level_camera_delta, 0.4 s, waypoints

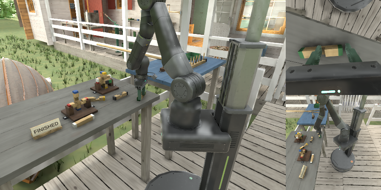R -6 534 1085, 0 100 0, -33 0 -94, 61. Base. Camera 1404, 0 44 90, 100 0 0

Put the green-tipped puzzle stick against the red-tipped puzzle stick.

R500503500500500500460 B500500500
